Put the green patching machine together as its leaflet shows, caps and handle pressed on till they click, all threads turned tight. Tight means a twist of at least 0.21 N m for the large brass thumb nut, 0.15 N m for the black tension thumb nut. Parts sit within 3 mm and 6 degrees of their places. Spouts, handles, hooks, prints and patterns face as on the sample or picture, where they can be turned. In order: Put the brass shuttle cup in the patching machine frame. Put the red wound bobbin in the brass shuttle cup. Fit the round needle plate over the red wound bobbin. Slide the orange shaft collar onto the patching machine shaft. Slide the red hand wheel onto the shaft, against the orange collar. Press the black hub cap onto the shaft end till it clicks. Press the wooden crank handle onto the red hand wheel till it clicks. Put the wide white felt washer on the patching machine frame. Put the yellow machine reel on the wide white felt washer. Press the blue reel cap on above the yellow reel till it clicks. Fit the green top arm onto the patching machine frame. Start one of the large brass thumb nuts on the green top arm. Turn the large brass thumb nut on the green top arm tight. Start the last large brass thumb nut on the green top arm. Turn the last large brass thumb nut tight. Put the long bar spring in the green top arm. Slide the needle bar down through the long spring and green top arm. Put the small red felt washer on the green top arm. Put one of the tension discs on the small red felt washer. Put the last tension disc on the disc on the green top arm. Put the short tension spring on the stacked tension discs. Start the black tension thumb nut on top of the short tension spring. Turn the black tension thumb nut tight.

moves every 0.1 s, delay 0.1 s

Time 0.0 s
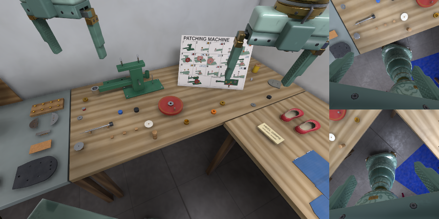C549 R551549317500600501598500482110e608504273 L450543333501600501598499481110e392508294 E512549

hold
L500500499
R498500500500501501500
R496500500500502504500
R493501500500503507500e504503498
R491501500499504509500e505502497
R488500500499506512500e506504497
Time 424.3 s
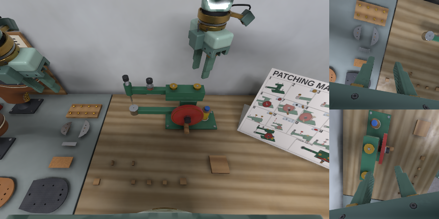C552 R527569341500600500542500409041e588506301 L417574326500598521600499502037e370533261 E500552

done
